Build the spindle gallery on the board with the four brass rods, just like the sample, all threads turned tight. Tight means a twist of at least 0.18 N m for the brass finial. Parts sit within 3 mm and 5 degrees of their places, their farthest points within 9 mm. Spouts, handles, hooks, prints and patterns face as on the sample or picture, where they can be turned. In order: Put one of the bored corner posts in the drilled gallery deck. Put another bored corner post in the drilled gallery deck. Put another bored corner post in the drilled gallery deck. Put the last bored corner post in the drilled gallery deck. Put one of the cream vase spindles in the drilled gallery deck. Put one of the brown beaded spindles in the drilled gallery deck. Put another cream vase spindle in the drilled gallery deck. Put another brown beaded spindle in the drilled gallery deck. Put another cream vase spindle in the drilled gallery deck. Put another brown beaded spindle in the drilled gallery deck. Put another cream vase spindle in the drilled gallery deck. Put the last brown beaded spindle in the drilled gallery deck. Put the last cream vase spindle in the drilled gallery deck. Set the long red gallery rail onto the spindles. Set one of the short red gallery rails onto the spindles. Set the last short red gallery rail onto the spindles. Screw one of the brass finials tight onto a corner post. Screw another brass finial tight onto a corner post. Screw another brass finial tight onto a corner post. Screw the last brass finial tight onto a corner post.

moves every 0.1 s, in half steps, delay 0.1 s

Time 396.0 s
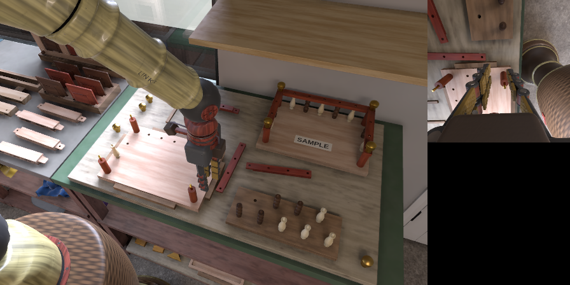C550 R492665355499600501463500407032e434516320

R584504453
R569510459
R541520474
R518524488
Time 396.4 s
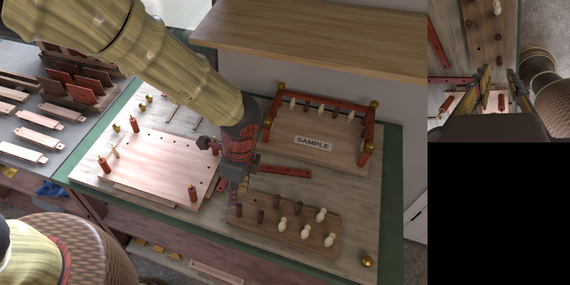C550 R509667346499600500463500407032e444520317

R502518496
hold
hold
hold
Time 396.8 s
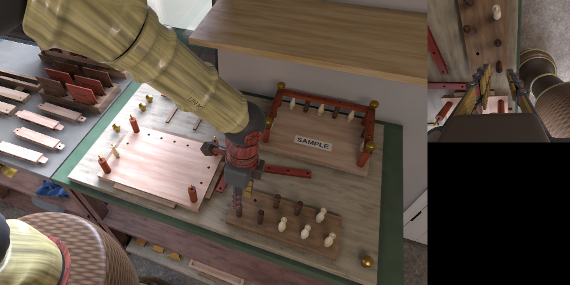C550 R510670346500600500463500407032e447522318

hold
hold
hold
R496498498
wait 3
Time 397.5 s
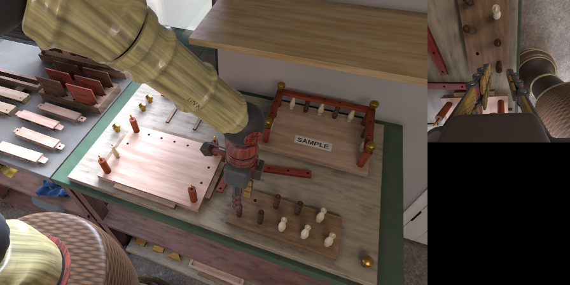C550 R510670345500600500463500407032e447522318

R496510498
R494524498
R494536498
R498540499500500500475
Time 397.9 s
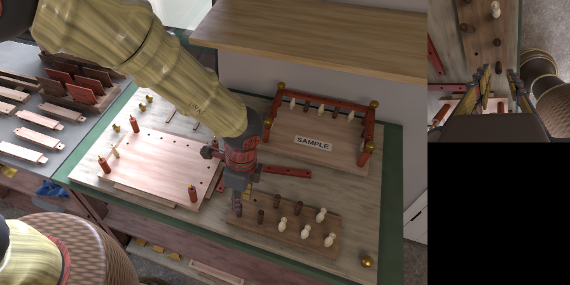C550 R510674345500600500463500407032e449523319

R498534499
R499520497
R497506497
hold
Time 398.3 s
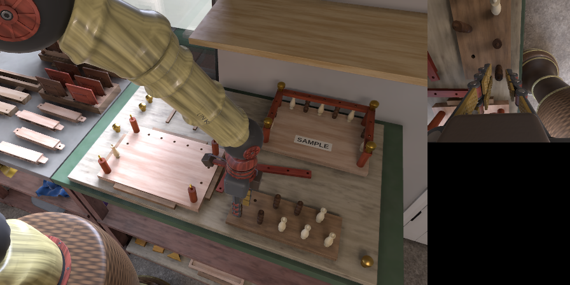C550 R510681345500600500463499407024e453527321

R496496498
hold
hold
R498494499
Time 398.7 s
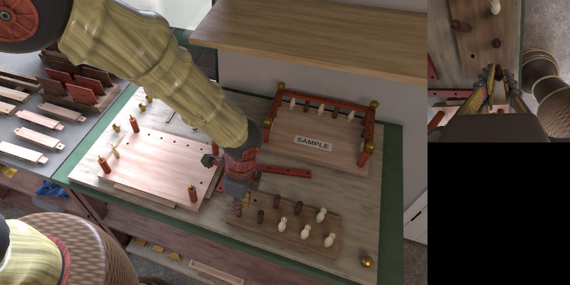C550 R510681345500600500463500407014e453527321

R498474499
R496452500
R483438510
R465440522
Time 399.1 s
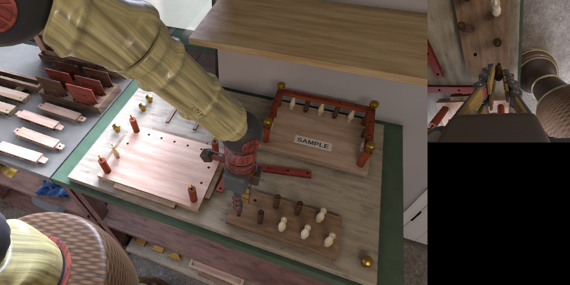C550 R510676346500600500463500407014e450524320

R440460540
R423484555
R411498563
R411500565
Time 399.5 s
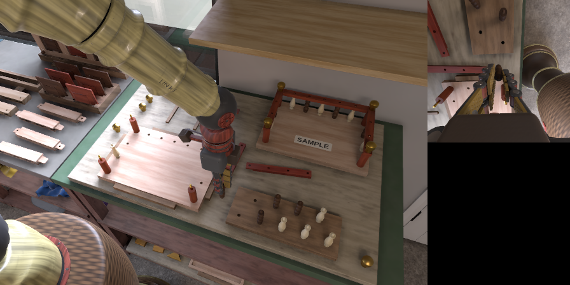C550 R496668356501600499463499407014e440519321

R411502563
R410504562
R409504564
R409502564
